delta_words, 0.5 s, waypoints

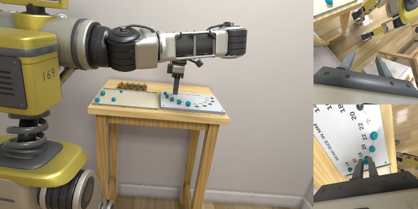R 108 302 911, 0 100 0, -9 0 -100, 15. L -410 253 952, 5 88 -47, -68 -32 -67, 60. Base. Camera 358, 3 38 93, 100 -9 0

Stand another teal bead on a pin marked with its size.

R right 125 down 2 away 23 tipaway 0 close 4 L right 0 B500500500
